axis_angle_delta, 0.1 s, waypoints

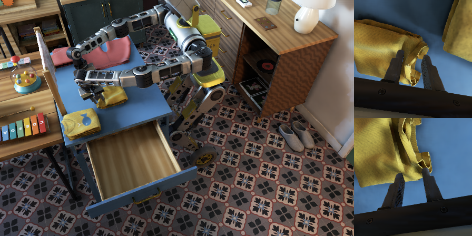R 563 -32 838, -23 26 -94, 97 7 -22, 31. L 560 76 839, -21 -18 -96, 98 1 -22, 31. Base. Camera 569 1227 1949, -24 -61 -76, -93 36 0

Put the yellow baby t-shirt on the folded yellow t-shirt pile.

right position: 1.7 -0.3 1.3; rotation: -0.07 -0.99 -0.16 6.6; gripper: 3.6
left position: 1.3 0.3 1.4; rotation: 0.10 -0.99 0.11 6.2; gripper: 3.6
base: 0.0 0.0 0.0
